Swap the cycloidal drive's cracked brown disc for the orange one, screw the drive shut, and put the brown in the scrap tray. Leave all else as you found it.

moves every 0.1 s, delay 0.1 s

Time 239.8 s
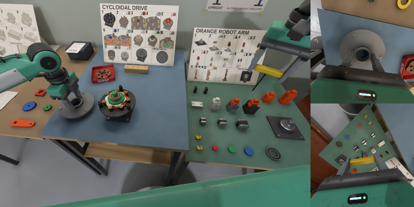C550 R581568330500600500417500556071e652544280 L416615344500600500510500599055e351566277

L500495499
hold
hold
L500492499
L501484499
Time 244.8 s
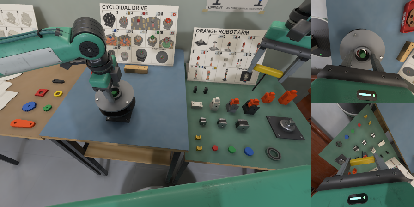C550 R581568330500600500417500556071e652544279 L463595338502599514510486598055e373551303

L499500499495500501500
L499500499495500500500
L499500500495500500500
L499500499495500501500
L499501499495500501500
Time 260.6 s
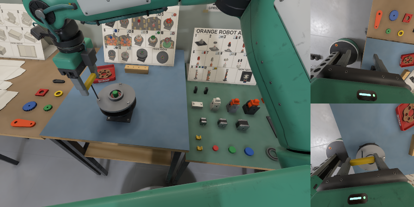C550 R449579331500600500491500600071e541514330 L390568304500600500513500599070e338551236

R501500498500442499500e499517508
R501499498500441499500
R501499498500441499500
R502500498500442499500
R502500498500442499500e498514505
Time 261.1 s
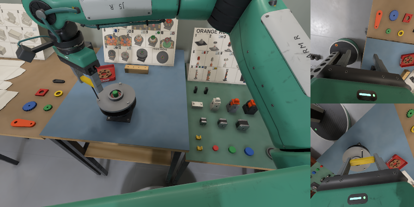C550 R449579331500600500411500545071e541521333 L390568304500600500513500599070e338551236

R502499498500442499500
R501499498500442499500
R502499499500441499500
R502499500500441499500
R502500500500442499500e498511503
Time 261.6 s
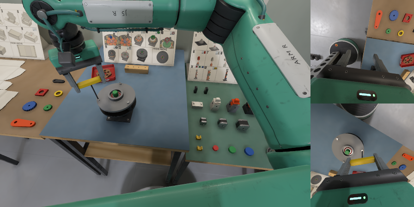C550 R449579331500600500421500439071e541529336 L390568304500600500513500599070e338550236

R502501499500446499500
R501503499500466500500
R501505499
R500504499500504500500
R500503500500514500500
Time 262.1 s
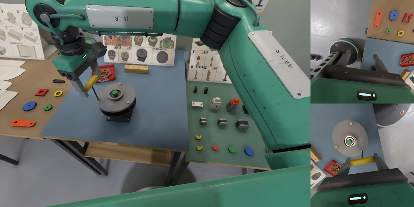C550 R449580331500600500471500404071e541534338 L390568304500600500513500599070e338551236

R500502499500532501500
R500502499501550501500
R500502499501558501500e501490497
R500502500500559501500
R500502500500559501500e500488496
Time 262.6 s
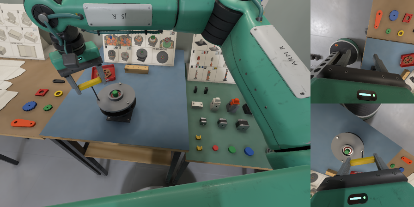C550 R449580331501600500412501452071e541530337 L390568304500600500513500599070e338551236

R500502500501560501500
R500502501501560501500
R501502501501560501500e499485494
R501502501501559501500
R501502501502559501500
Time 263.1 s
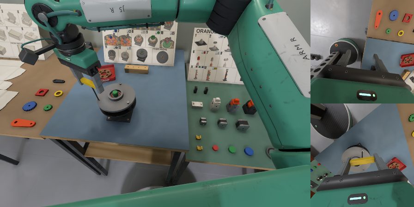C550 R449581331500600499419501558071e541523334 L390568304500600500513500599070e338551236

R501502501501559500500
R502502501501560501500e497484492
R502502501501559501500
R502502501501559500500
R502502501501560500500e494480488
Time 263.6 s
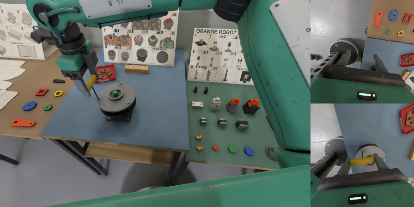C550 R449581331499600499516501599071e541514330 L390568304500600500513500599070e338551236

R502502501501560500500
R502501501501559500500
R502501500501559500500e493480484
R502501500501559501500
R502501500502559501500
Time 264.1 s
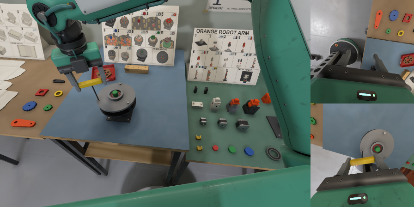C550 R449581331500600499596501529071e539504323 L390568304500600500513500599070e338550236

R502501500501559500500e489478479
R501501500501559501500
R501501499501559501500
R501500499501555501500
R501500500501535500500
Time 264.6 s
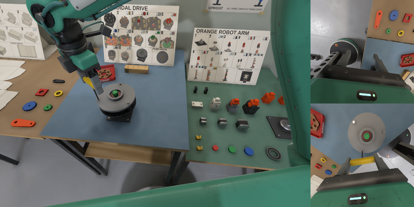C550 R449581331500600499569500428071e534492312 L390568304500600500513500599070e338551236

R501500500501513500500
hold
hold
R501496500501496501500
R501493499501489500500
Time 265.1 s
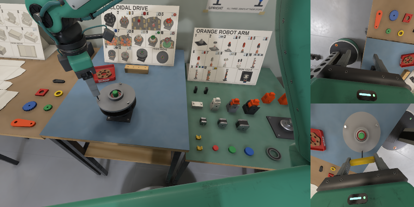C550 R449581331500600499553499415071e532489308 L390568304500600500513500599070e338550236

R501494500501470500500
R501497501500451499500
R501499501500443499500
R500500500500442499500
R500500500500442499500
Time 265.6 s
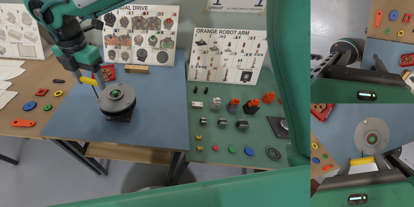C550 R449579331500600500597500477071e537495316 L390568304500600500513500599070e338550236

R500499499500442499500e504521517
R500499499500442499500
R500500499500442500500
R500500499500441500500
R501499498500441499500e501519512
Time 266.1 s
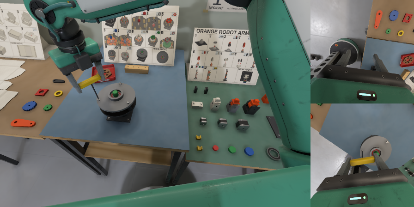C550 R449579332500600500554500584071e541509327 L390568304500600500513500599070e338550236

R501499498500442499500
R500499498500442499500
R501500498500442499500
R501500498500441499500e499517507
R501500497500441499500
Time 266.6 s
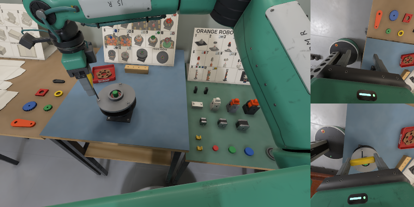C550 R449580331500600500458500591071e541517331 L390568304500600500513500599070e338550236

R501499497500442499500
R502499498500442499500
R502499499500442499500
R502500499500442499500e499514505
R502500499500442499500
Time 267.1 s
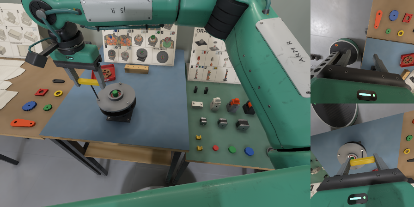C550 R449579331500600500400500502071e541526335 L390568304500600500513500599070e338550236

R502499498500441499500
R502499499500441499500
R502499500500442499500e499511503
R501501499500446499500
R501503499500466500500
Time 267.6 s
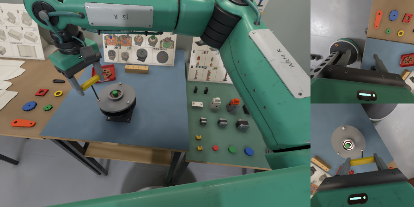C550 R449580331500600500454500411071e541533337 L390568304500600500513500599070e338551236

R501506499500489500500
R501505499500504500500
R501505499500514500500
R501505499500533500500
R501505499500550500500e499492497
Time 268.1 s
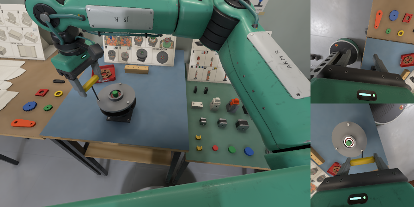C550 R449580331500600501449501414071e541534338 L390568304500600500513500599070e338551236

R501505500499557501500e499490497
R501505500499559501500e499491497
R500505500500560500500e498492497
R500505500500560500500e498490496
R501505500500560501500e499489496
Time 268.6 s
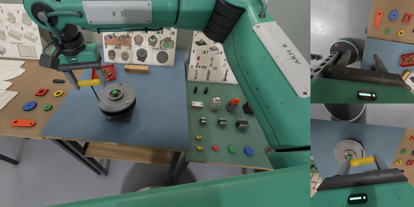C550 R449580331501600500400501506071e541527336 L390568304500600500513500599070e338551236

R501505500501560501500e500489496
R501505500501559501500e499490496
R501505501500559501500e499488495
R501505501500559501500e498487494
R501505501501560501500e498485493
